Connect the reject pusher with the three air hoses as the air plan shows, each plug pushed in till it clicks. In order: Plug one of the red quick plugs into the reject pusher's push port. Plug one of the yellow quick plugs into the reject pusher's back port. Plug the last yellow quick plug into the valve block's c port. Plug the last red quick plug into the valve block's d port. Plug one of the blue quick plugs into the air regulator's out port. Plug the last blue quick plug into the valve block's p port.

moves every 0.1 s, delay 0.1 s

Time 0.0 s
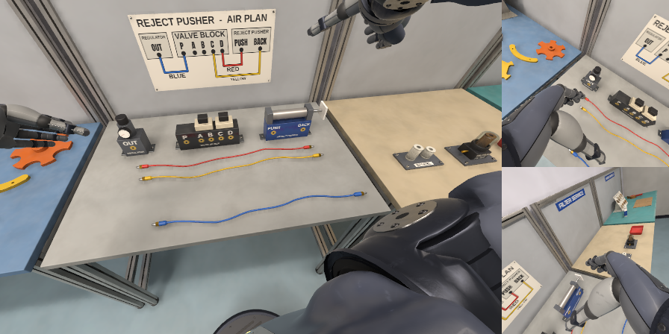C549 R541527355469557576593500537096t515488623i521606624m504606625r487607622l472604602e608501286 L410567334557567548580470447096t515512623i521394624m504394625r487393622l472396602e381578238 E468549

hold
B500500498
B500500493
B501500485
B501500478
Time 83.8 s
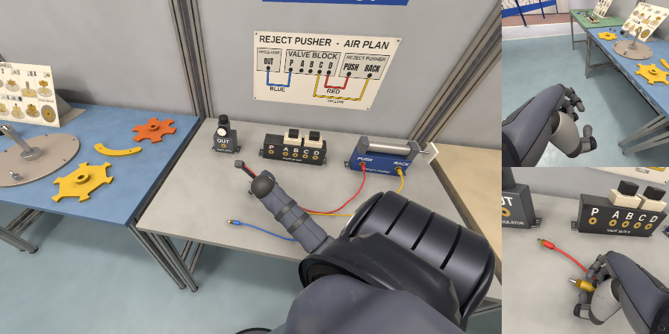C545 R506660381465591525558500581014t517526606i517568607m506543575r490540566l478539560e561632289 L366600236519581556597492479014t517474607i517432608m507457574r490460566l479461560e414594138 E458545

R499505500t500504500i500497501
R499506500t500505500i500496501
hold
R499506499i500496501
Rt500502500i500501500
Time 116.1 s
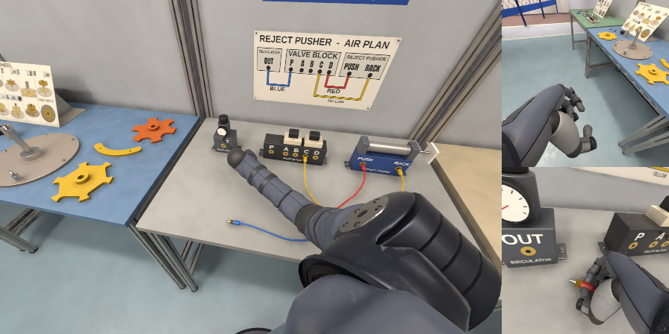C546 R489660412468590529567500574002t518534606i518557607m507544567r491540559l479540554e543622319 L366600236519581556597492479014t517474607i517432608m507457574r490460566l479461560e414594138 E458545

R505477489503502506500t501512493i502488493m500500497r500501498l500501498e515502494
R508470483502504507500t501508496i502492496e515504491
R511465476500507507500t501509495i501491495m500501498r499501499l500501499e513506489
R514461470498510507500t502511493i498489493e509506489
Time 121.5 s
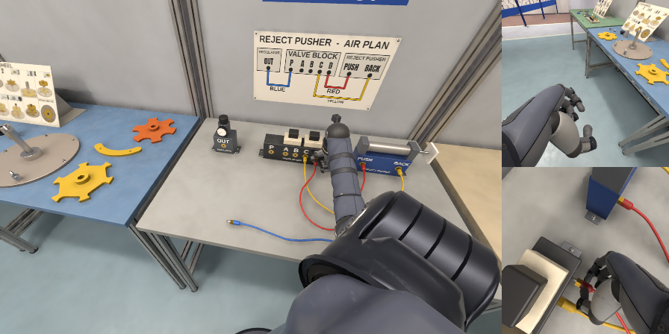C546 R567650404448578536582557494002t518534606i518558608m507545563r490543555l478542551e566622311 L366600236519581556597492479014t517474607i517432608m507457574r490460566l479461560e414594138 E458545

Rt502518490i504481487
R500499504
R501499505
R501499507
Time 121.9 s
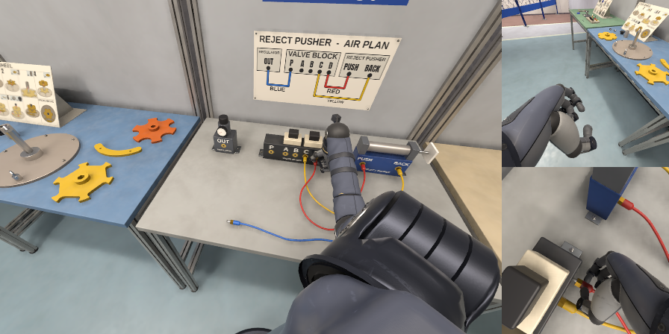C546 R567650404448578536582557494002t518534606i518557608m507545563r490543555l478542551e566622311 L366600236519581556597492479014t517474607i517432608m507457574r490460566l479461560e414594138 E458545

R501499508
R502498510
R502499512
R502499513
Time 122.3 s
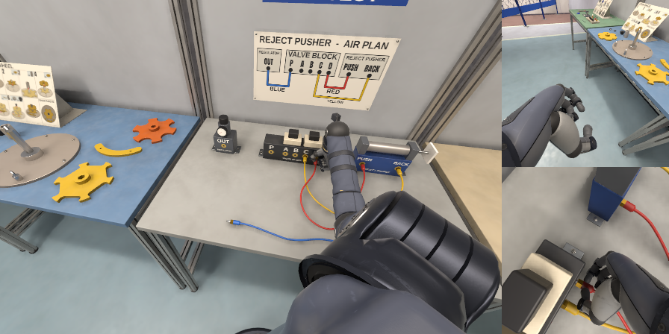C545 R567650407448578535582557493002t515534606i518558608m507545563r490543555l478542551e566621314 L366600236519580556597492479014t517474607i517432608m507457574r490460566l479461560e414594138 E458545

R502500513
R502500514501499500500
R502500514
hold
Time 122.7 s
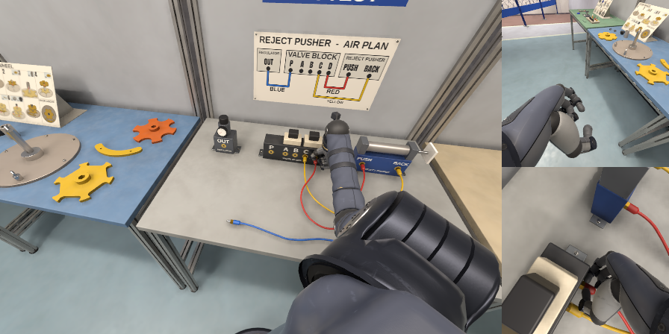C545 R568650409448578535582557494002t514534606i518558608m507545563r490543555l478542551e566620316 L366600236519580556597492479014t517474607i517432608m507457574r490460566l479461560e414594139 E458545

R501500510
hold
hold
R500500505
R499500500
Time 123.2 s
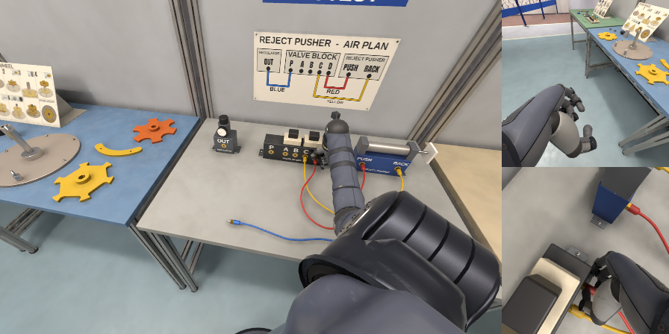C545 R568650410448578535582557494002t514534606i518558608m507545563r490543555l478542551e566619317 L366600236519580556597492479014t517474607i517432608m507457574r490460566l479461560e414594139 E458545

R498501497
R498500495
R497500495
R497500496t504519488i504482487
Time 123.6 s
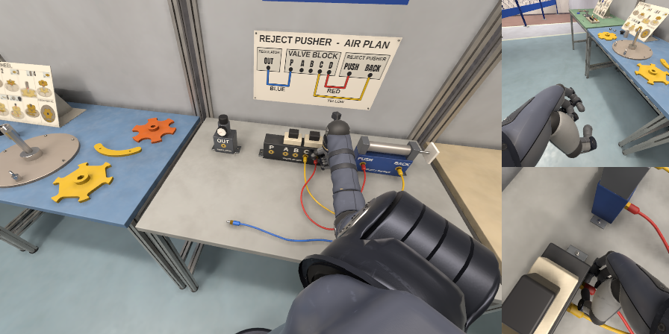C546 R567650407448577536582557494002t515534607i519557608m507545563r490543555l478542551e566620313 L366600236519581556597492479014t517474607i517432608m507457574r490460566l479461560e413594137 E458545

hold
hold
R498500498t501510495i502490495
Rt499500500i500499500
Rt500498500i500501500
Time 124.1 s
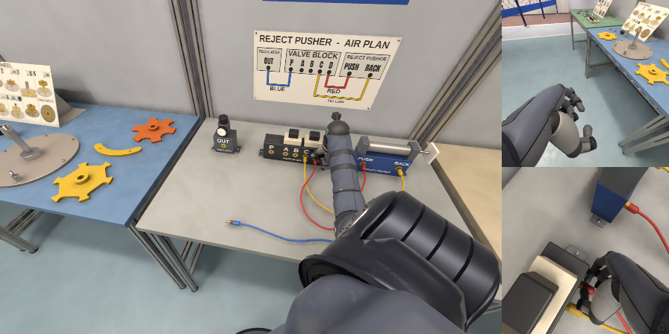C546 R567650407448578536582557494003t517534607i518557608m507545563r490543555l478542551e566620313 L366600236519581556597492479014t517474607i517432608m507457574r490460566l479461560e413594137 E458545

Rt500497500i500503500
Rt500496500i500504500
Rt500492501i499510500m500499503r500499502l500499501
Rt500495500m500499507r500498506l501498505
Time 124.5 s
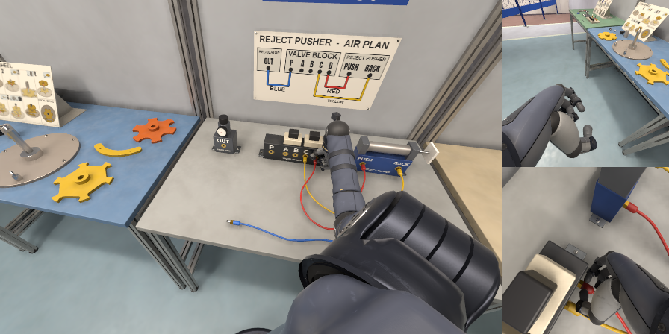C546 R567650407448578535582557495006t517531607i518559608m507545563r490543555l478542551e566621313 L366600236519581556597492479014t517474607i517432608m507457574r490460566l479461560e414594138 E458545

Rt500498499i499505499m500498507r500499504l500499503
R500499499m500499507r500497504l501498505
R501498498m499500505r500499505l500500503
R503495496
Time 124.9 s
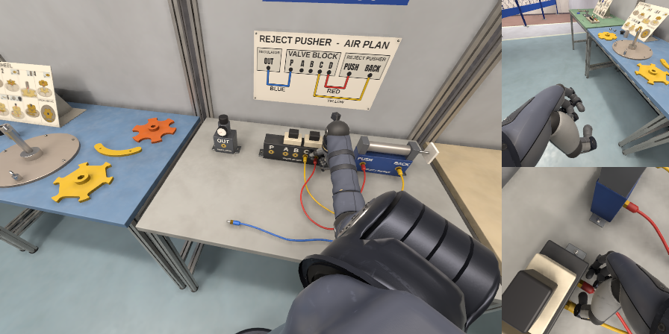C546 R567650407448578536582557495014t517526607i517568608m507543570r490541560l478540555e566621313 L366600236519581556597492479014t517474607i517432608m507457574r490460566l479461560e414594138 E458545

R504490491501499500500l500500502e508501494
R505485486501497499500m500500501r500500502
R502479481502493498500
R497476476504489497500l501500501
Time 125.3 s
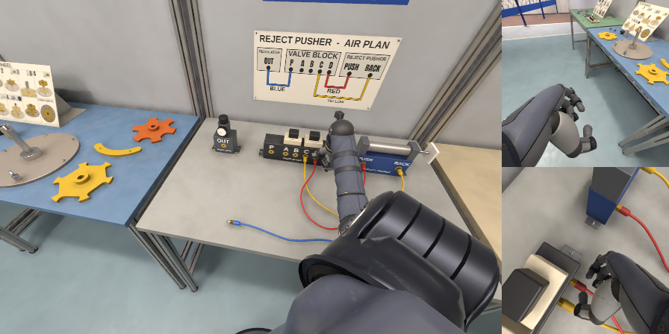C546 R569646403448578535582557497014t517526606i517568607m506543574r490540565l478540558e569621310 L366600236519581556597492479014t517474607i517432608m507457574r490460566l479461560e414594137 E458545

R487477472505486495500
R477480469506484494500l501499501
R466487467506482494500e505509471
R459492466506481494500e503509470
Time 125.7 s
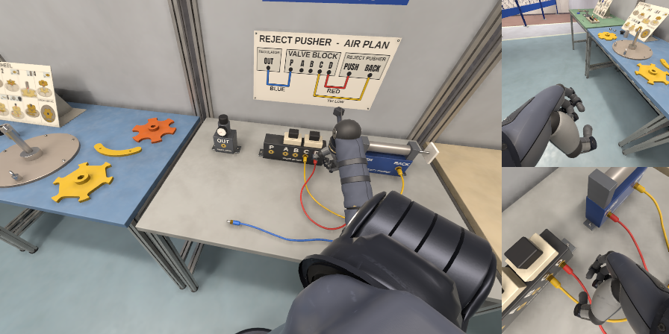C546 R563636391447579531585550517014t517526606i517568607m506543574r490540566l479540559e572624301 L366600236519581556597492479014t517474607i517432608m507457574r490460566l479461560e413594137 E458545

R455495466506481495500e501508472
R453496466506481495500e500507474
R451498470506481494500e500505479
R449500475507481494500e500503485
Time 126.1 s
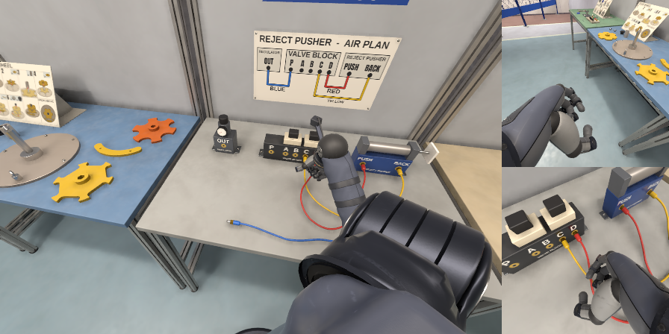C546 R545633376447581524580540545014t517526606i517568607m506543574r490540566l479539560e573628288 L366600236519581556597492479014t517474607i517432608m507457574r490460566l479461560e414594138 E458545

R448503481507481495500e499502492
R447507484506481494500
R445509485506481494500
R444509485506482495500
